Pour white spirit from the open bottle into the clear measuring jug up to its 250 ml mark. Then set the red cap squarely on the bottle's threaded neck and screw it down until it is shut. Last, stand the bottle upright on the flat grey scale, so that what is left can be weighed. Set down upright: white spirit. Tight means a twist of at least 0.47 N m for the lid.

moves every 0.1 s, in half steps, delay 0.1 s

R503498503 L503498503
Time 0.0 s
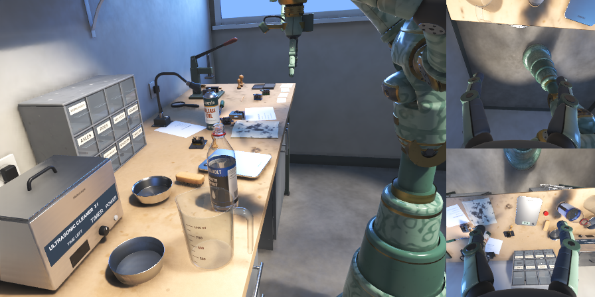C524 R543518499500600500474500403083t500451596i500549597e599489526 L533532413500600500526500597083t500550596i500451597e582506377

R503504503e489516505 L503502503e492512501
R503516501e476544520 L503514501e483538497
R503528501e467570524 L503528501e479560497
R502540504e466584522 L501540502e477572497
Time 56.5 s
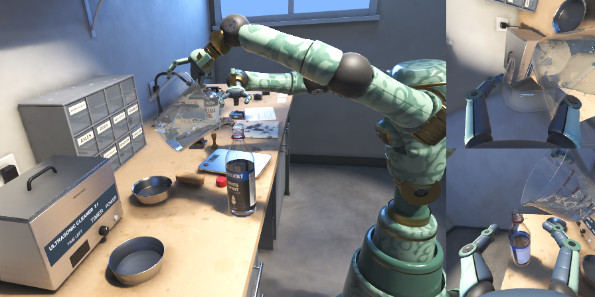C524 R503561458491512401400500509052t500468596i500531597e571560500 L471540429420560500560580501040t500529596i500478596e560536406

hold
hold
hold
hold
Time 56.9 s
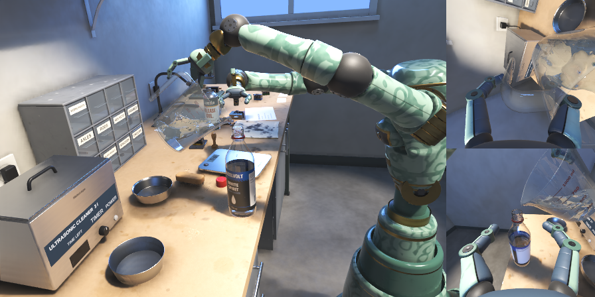C524 R503561458491512401400500509052t500468596i500531597e571560500 L471540429420560500560580501040t500529596i500478596e560536406

hold
hold
hold
hold
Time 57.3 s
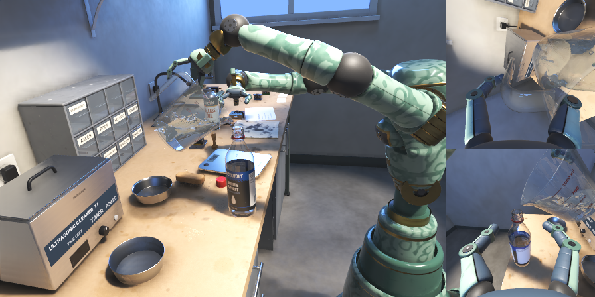C524 R503561458491512401400500509052t500468596i500531597e571560500 L471540429420560500560580501040t500529596i500478596e560536406

hold
hold
hold
hold
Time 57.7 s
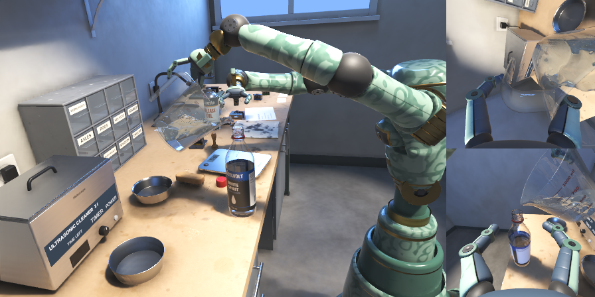C524 R503561458491512401400500509052t500468596i500531597e571560500 L471540429420560500560580501040t500529596i500478596e560536406

hold
hold
hold
hold
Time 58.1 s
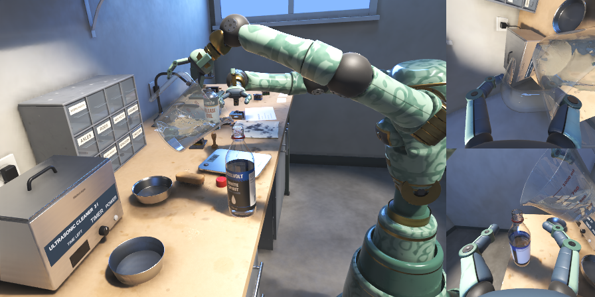C524 R503561458491512401400500509052t500468596i500531597e571560500 L471540429420560500560580501040t500529596i500478596e560536406

hold
hold
hold
hold
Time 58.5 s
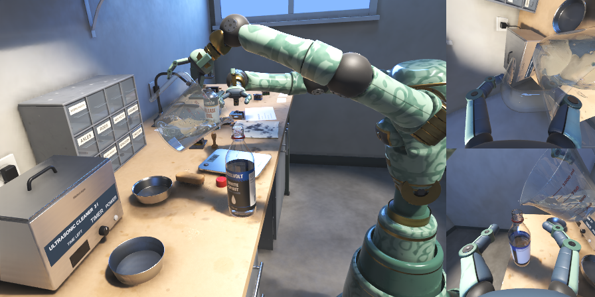C524 R503561458491512401400500509052t500468596i500531597e571560500 L471540429420560500560580501040t500529596i500478596e560536406

hold
hold
hold
hold
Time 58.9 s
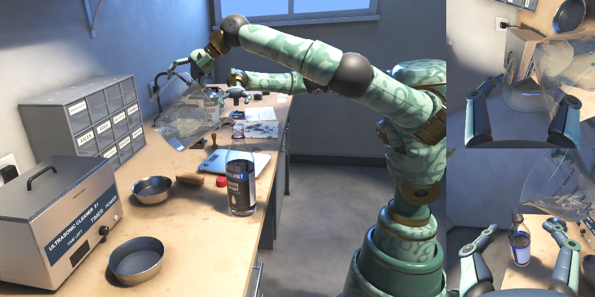C524 R503561458491512401400500509052t500468596i500531597e571560500 L471540429420560500560580501040t500529596i500478596e560536406

hold
hold
hold
L505498502t500461481i500544467
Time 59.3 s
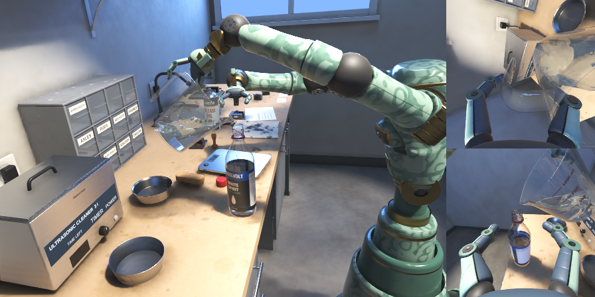C524 R503561458491512401400500509052t500468596i500531597e571560500 L471540429420560500560580501040t500529596i500478596e560536406

L508500503
L508502503
L508504503
L510506502
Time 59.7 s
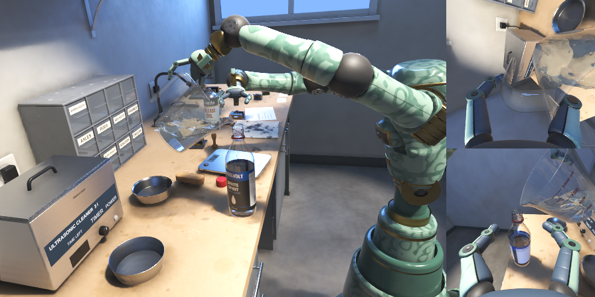C524 R503561458491512401400500509052t500468596i500531597e571560500 L471540429420560500560580501040t500529596i500478596e560536405

L510506502
L510504502
L508504503
L507502501
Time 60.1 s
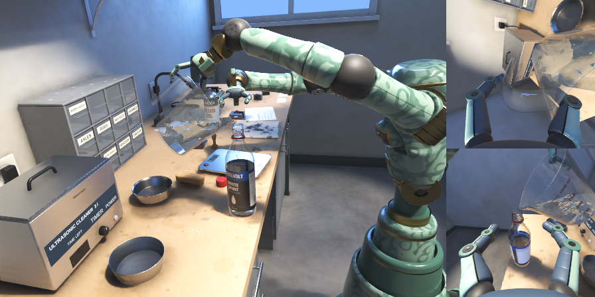C524 R503561458491512401400500509052t500468596i500531597e571560500 L472542430420560500560580501040t500529596i500478596e561537403

hold
hold
L506498504
hold
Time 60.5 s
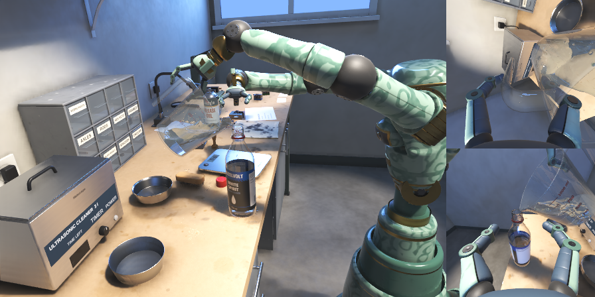C524 R503561458491512401400500509052t500468596i500531597e571560500 L472543429420560500560580501040t500529596i500478596e561537403

hold
hold
hold
hold
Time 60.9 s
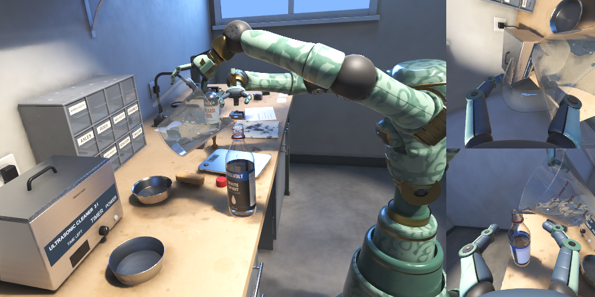C524 R503561458491512401400500509052t500468596i500531597e571560500 L472543430420561500561580501040t500529596i500478596e561537403

L504498500
L504498500499502498500
L505500502
L505500502498500496500
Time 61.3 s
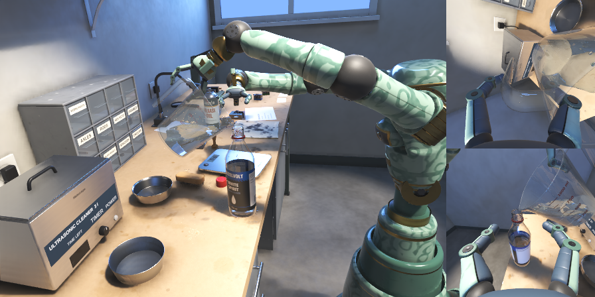C524 R503561458491512401400500509052t500468596i500531597e571560500 L472543429421561501561579500040t500529596i500478596e560537403

L506500499
L507500501501500497500
L507500501501500497500
L504500500
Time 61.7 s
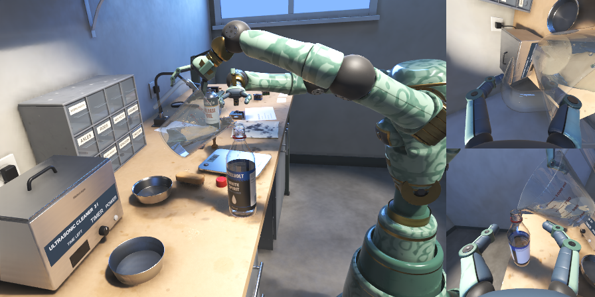C524 R503561458491512401400500509052t500468596i500531597e571560500 L472544429423563500563577500040t500529596i500478596e560537403

L504498500499500498500
L505498502
hold
hold
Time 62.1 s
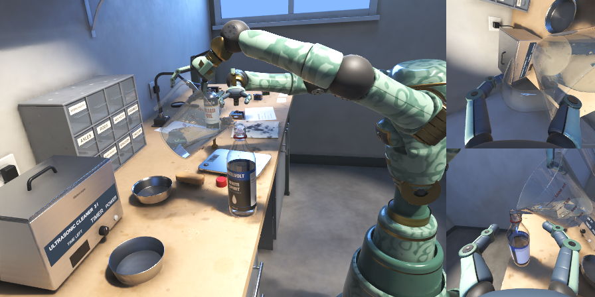C524 R503561458491512401400500509052t500468596i500531597e571560500 L472544429423564500564577500040t500529596i500478596e560537404

hold
hold
hold
hold
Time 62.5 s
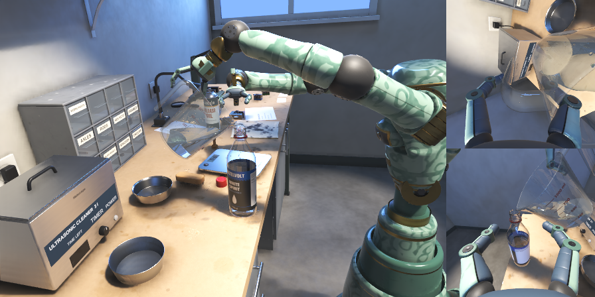C524 R503561458491512401400500509052t500468596i500531597e571560500 L472544429423564500564577500040t500529596i500478596e560537404

hold
hold
hold
hold
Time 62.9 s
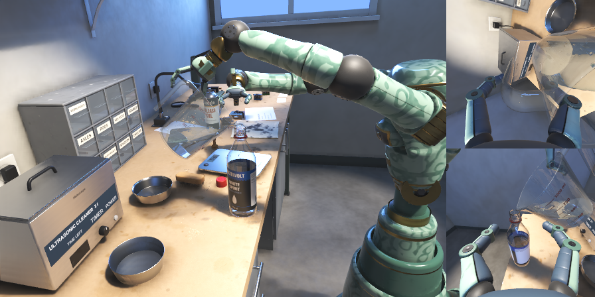C524 R503561458491512401400500509052t500468596i500531597e571560500 L472544429423564500564577500040t500529596i500478596e560537404

hold
hold
hold
hold
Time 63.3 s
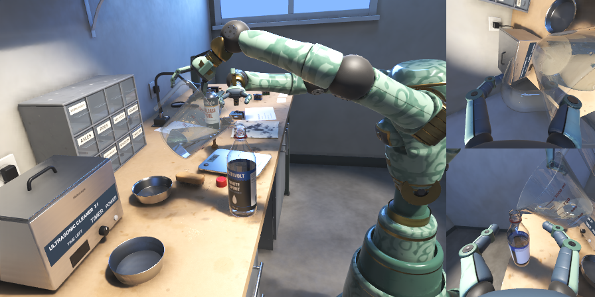C524 R503561458491512401400500509052t500468596i500531597e571560500 L472544429423564500564577500040t500529596i500478596e560537404

hold
hold
hold
hold
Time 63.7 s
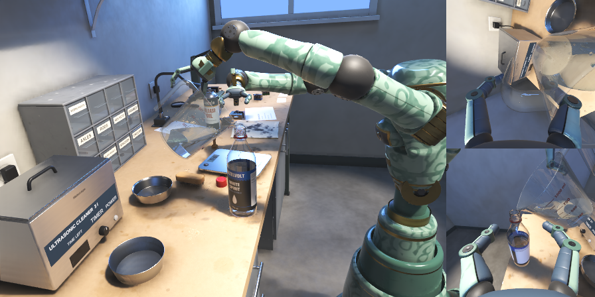C524 R503561458491512401400500509052t500468596i500531597e571560500 L472544429423564500564577500040t500529596i500478596e560537404

hold
hold
hold
hold
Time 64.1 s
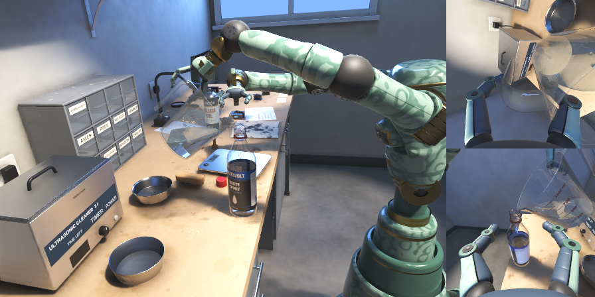C524 R503561458491512401400500509052t500468596i500531597e571560500 L472544429423564500564577500040t500529596i500478596e560537404

hold
hold
hold
hold
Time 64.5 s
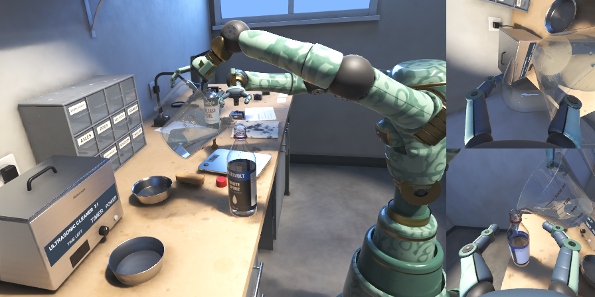C524 R503561458491512401400500509052t500468596i500531597e571560500 L472544429423564500564577500040t500529596i500478596e560537404

hold
hold
hold
hold
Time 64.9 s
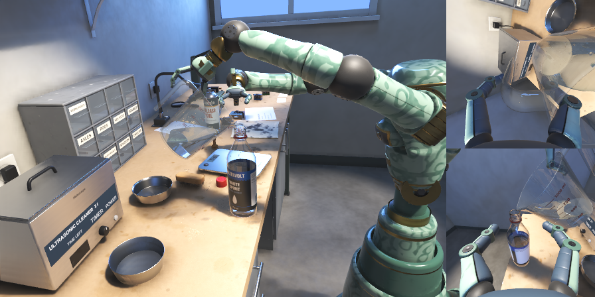C524 R503561458491512401400500509052t500468596i500531597e571560500 L472544429423564500564577500040t500529596i500478596e560537404

hold
hold
L505496502
hold
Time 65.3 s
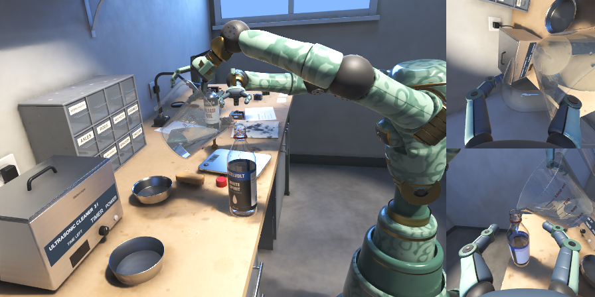C524 R503561458491512401400500509052t500468596i500531597e571560500 L472544429423564500564577500040t500529596i500478596e560537404

hold
L503494501
hold
L503494503
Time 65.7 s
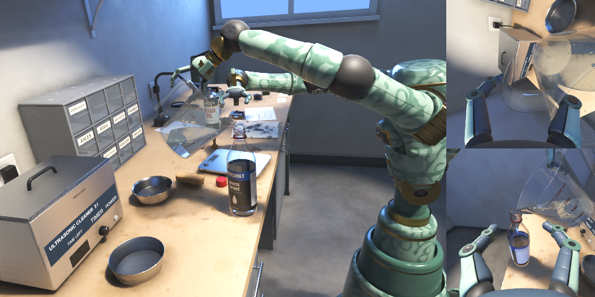C524 R503561458491512401400500509052t500468596i500531597e571560500 L472544429423564500564577500040t500529596i500478596e560537404

L503494503
L503494501
L503494501
hold
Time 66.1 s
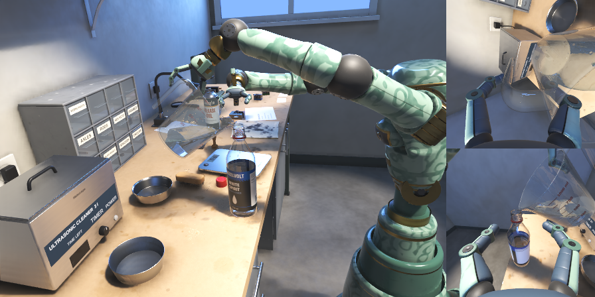C524 R503561458491512401400500509052t500468596i500531597e571560500 L471543429423564500564577500040t500529596i500478596e560537406

L505496502
hold
hold
hold
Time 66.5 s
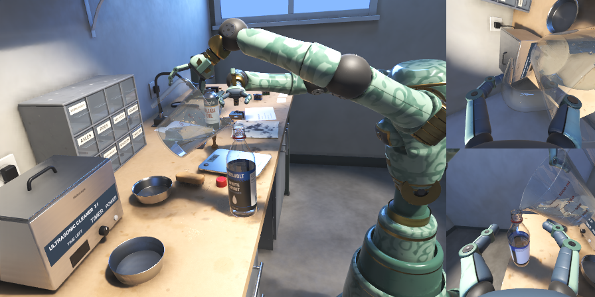C524 R503561458491512401400500509052t500468596i500531597e571560500 L471543429423564500564577500040t500529596i500478596e559537406

hold
hold
hold
hold
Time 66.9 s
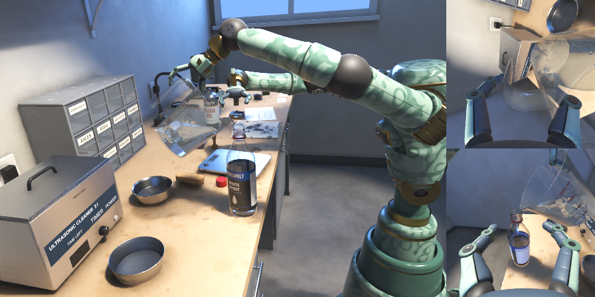C524 R503561458491512401400500509052t500468596i500531597e571560500 L471543429423564500564577500040t500529596i500478596e559537406

hold
hold
hold
hold
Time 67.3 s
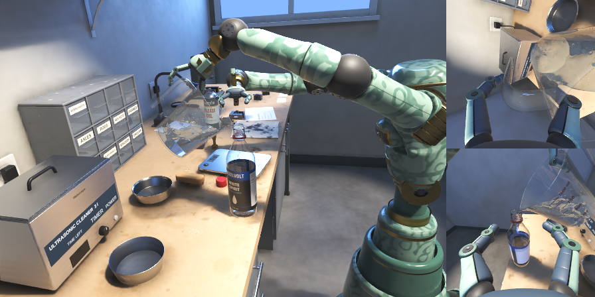C524 R503561458491512401400500509052t500468596i500531597e571560500 L471543429423564500564577500040t500529596i500478596e559537406

hold
hold
hold
hold
